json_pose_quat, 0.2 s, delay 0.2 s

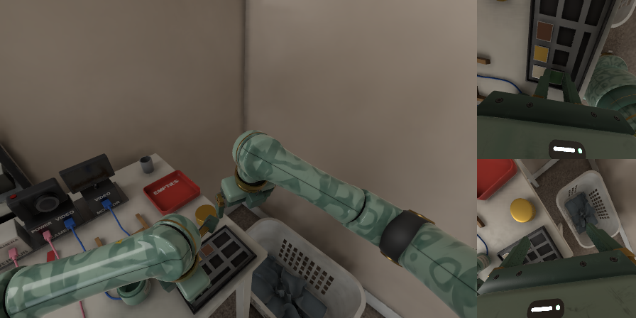R 545 -122 94, 27 6 -96, 18 -98 0, 110. L 427 23 29, 20 -4 -98, -88 -45 -16, 25. Base. Camera 185 -21 540, 76 -19 -62, -25 -97 0
{"right": {"position": [0.545, -0.122, 0.094], "rotation": [0.015, -0.986, -0.091, -0.141], "gripper": 0.110}, "left": {"position": [0.427, 0.023, 0.029], "rotation": [0.035, -0.847, 0.522, -0.099], "gripper": 0.025}, "base": [0.000, 0.000, 0.000]}

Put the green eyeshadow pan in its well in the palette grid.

{"left": {"position": [0.426, 0.019, 0.028], "gripper": 0.000}}
